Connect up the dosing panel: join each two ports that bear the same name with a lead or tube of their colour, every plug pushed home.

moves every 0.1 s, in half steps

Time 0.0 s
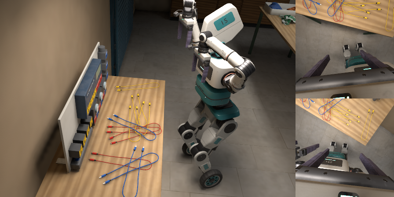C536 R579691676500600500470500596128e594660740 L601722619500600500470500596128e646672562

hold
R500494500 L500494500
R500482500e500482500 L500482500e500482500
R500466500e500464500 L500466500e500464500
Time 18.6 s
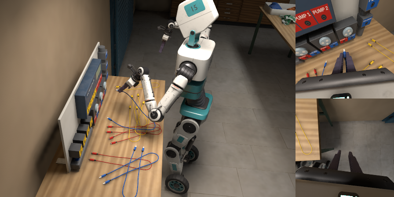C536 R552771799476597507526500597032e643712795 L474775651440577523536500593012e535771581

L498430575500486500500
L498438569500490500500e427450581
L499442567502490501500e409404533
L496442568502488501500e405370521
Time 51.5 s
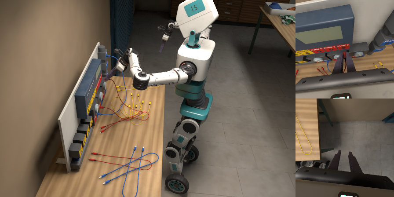C536 R553771799476597506526500597032e644712795 L451752647436576505508500600012e510704570

hold
hold
hold
hold
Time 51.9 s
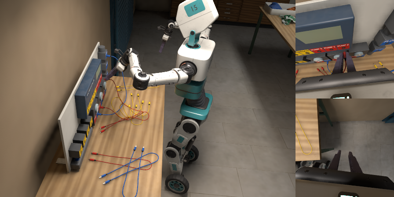C536 R553771799476597506526500597032e644712795 L451752647436576505508500600012e510704570

L492502497
L484504497
L481502500
L482500503
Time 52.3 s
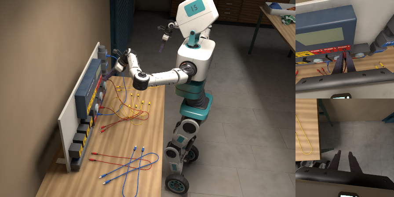C536 R553771799476597506526500597032e644712795 L449752647436576505507500600012e510705571

L484500503
L485500501
hold
L492500499
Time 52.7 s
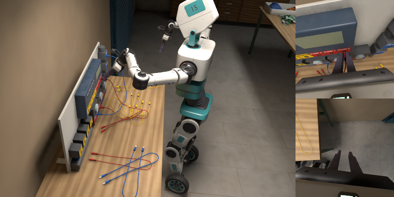C536 R553771799476597506526500597032e644712795 L447752647436577505508500600012e510705571

hold
hold
L490500499
L484498499501500504500
L478498497500498506500
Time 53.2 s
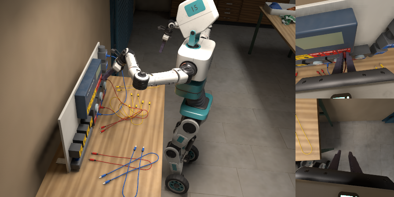C536 R553771799476597506526500597032e644712795 L446752647436576505508500600012e510705572

L473496497501498509500
L478496497501498511500
hold
L482498496500498506500
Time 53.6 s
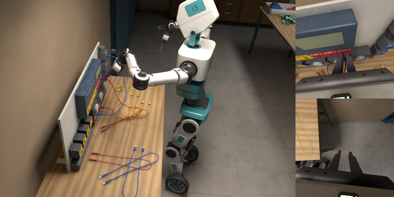C536 R553771799476597506526500597032e644712795 L445752647434575505508500600012e510705572

L488498498499500502500
L494500498500500500500
L500500500501500498500
hold
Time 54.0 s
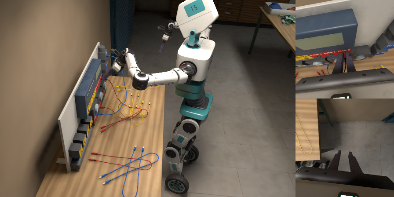C536 R553771799476597506526500597032e643712795 L445752647435576505508500600012e510705572

L500500500
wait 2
L502498501500500500520
hold
L504496501
L508494503
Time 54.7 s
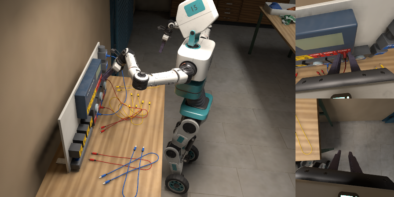C536 R553771799476597506526500597032e644712795 L446752647436576505508500600032e510705572

L519490500e504490493
L533486496e508484488
L550480489
L559480482500496500500
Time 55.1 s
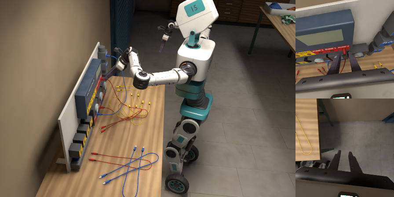C536 R553771799476597506526500597032e644712795 L453749647435576506508500600032e511703569

L549496461500488500500
L532522441500482500500
L511554422500474500500
L497578408501466498500
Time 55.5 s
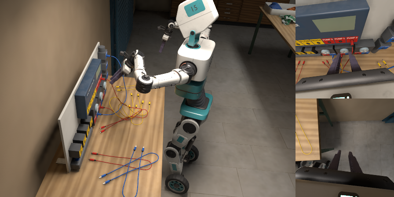C536 R553771799476597506526500597032e644712795 L460753634435576497495499600032e516705562

L490592408501464498500
L490598410498464499500e516528478
L491600413498464499500
L492600417500464500500
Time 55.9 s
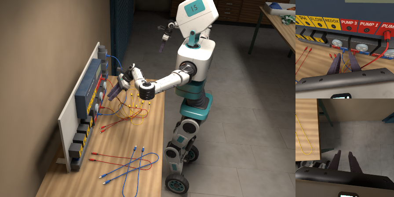C536 R553771799476597506526500597032e644712795 L458774614439576479467500595032e519712557

L494602422500464500500
L494600430500466500500
L489586444500474500500
L484568454500482500500e496516507
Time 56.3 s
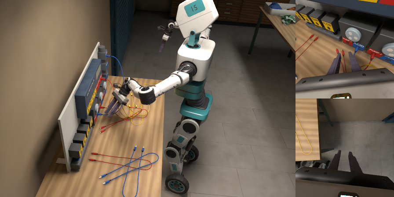C536 R553771799476597506526500597032e644712795 L456796599446576465445500584032e520720557

L481546468e496506505
L479530480501498498500
L483518488
L489512494
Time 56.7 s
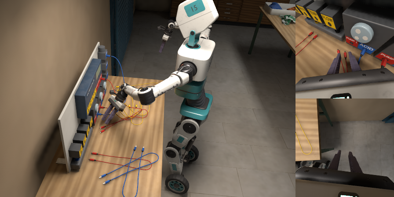C536 R553771799476597506526500597032e644712795 L452804593448577462442500581032e519721558

hold
hold
hold
L497510497499502502495
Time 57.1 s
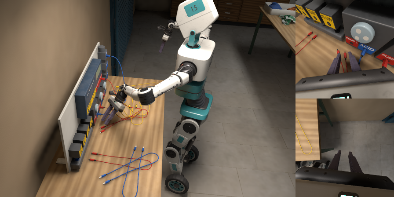C536 R553771799476597506526500597032e644712795 L452805593447577463442500581032e519721558

L491522495499504502490
L489532494500504500500
L492534497501504498500
L496528499
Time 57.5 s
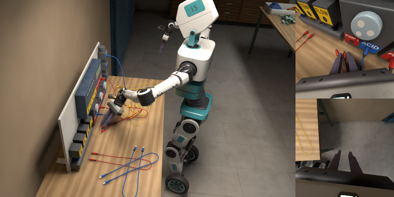C536 R553771799476597506526500597032e643712795 L450812592447577464444500583022e519724559

L498518499
hold
hold
L500500500500500500478
L500500500
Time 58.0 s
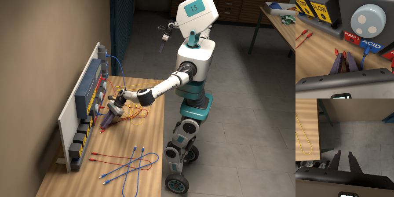C536 R553771799476597506526500597032e644712795 L450813592447577464444500583022e518725559

hold
hold
hold
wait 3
L501490503
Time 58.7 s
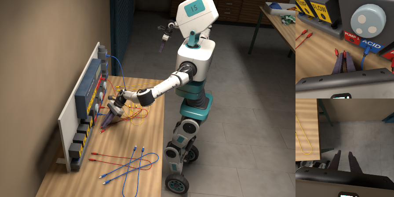C536 R553771799476597506526500597032e644712795 L450813592447577464444500583012e518725559

L503478505500502500500
L507464504500504500500
L511456504500510500500
L515458505500522500500
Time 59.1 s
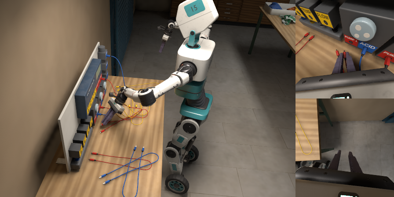C536 R553771799476597506526500597032e644712795 L451806593445577466448500585012e521722556

L518464504500534500500
L522474499500546500500
L522484497500556500500
L515490499500554500500
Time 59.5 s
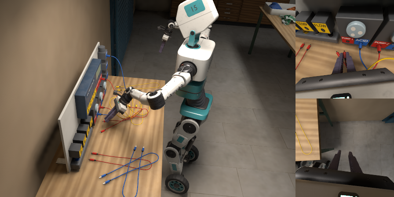C536 R553771799476597506526500597032e643712795 L456800593437577487479500598012e534718544

L506494500500548500500
L485496501500534500500
L468498502502520501500
L459500503500510500500
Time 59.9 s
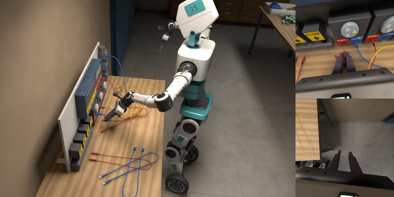C536 R553771799476597506526500597032e644712795 L453799593436576504506500600012e542716539

L463500504
L476500503
L487500500
hold
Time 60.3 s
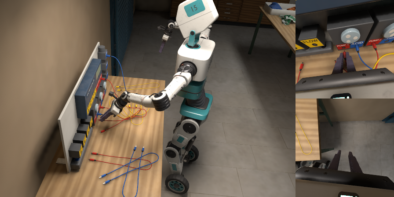C536 R553771799476597506526500597032e644712795 L447799594436577505508500600012e538717541

hold
hold
L493500502
L487500502
L483500501e487494506
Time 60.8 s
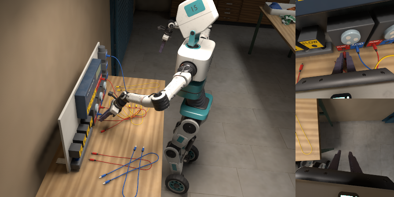C536 R553771799476597506526500597032e644712795 L446799594436577505508500600012e537717542

L483500501
L483500501
L485502501
hold
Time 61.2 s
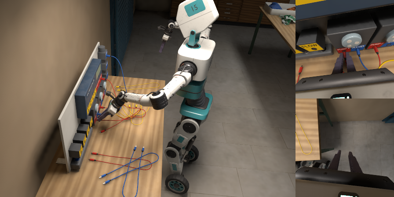C536 R553771799476597506526500597032e644712795 L443799594436577505508500600012e535716543

hold
L487498500501502503500
L483498501501502504500
L476496503500500506500
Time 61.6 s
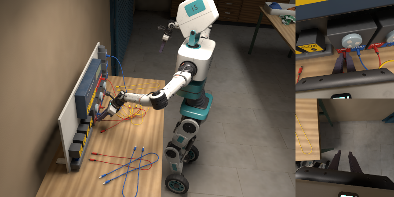C536 R553771799476597506526500597032e644712795 L443799594436577505508500600012e535716543

L472494503501500509500
L472492503501502511500
L478492503501502511500
L484494503500500506500
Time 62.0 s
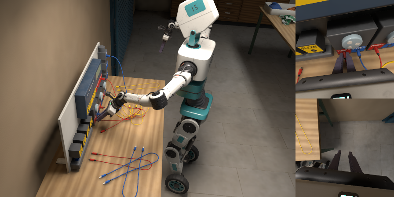C536 R553771799476597506526500597032e644712795 L442799594434575505509500600012e534717543

L489496503501500503500
L493498502500500500500
L499498502501498498500
L499500502
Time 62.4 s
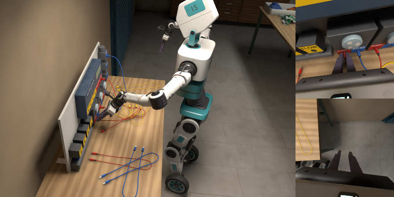C536 R553771799476597506526500597032e644712795 L441799594436576505508500600012e534716544

hold
hold
L499498502500500500520
hold
hold
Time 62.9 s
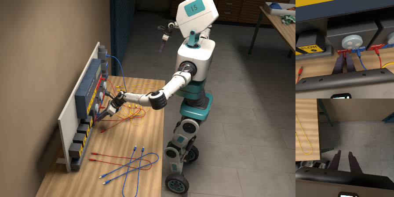C536 R553771799476597506526500597032e644712795 L441799594436576505507500600012e534717544

L501496503
L513492500
L527488496
L544480494
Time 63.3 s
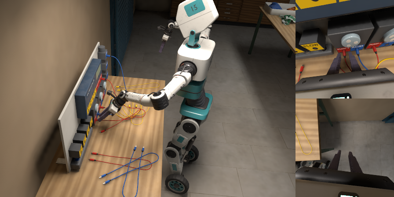C536 R553771799476597506526500597032e644712795 L446797594436576505508500600032e536716542

L555474493500498500500
L551478492500490500500
L542488489500478500475
L524504485500462500500
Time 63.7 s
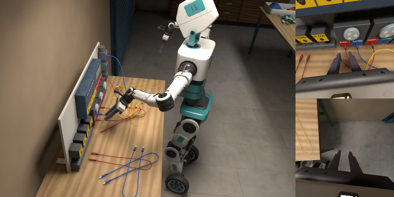C536 R553771799476597506526500597032e644712795 L455793592435576499499500600032e543715538

L506516481500450500500
L497524482500444500500
L496526482501442498510e428512552
L497528484501446498519e434508552
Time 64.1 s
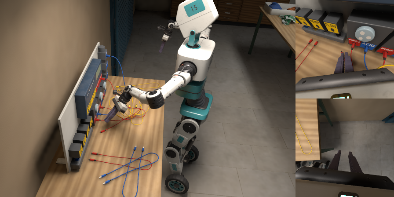C536 R553771799476597506526500597032e644712795 L456798588443576471454500589004e531717546

L495526484500452500500
L491526482500466500500
L488524485500480500500
L491518489500490500500
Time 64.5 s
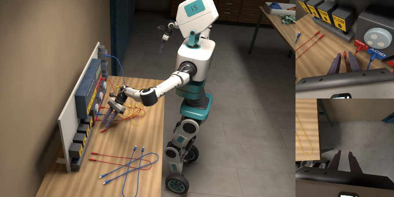C536 R553771799476597506526500597032e644712795 L454804584451576458435500576032e522720554

L494510494
L495504496
hold
hold
hold
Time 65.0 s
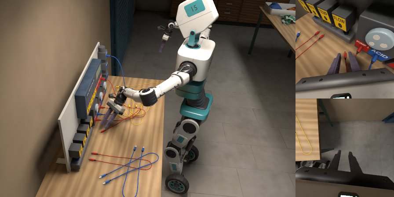C536 R553771799476597506526500597032e644712795 L453805584451576458435500576032e522720554

L496510499500504500495
L491522495500508500490
L490532492500510500500
L492536493500510500500
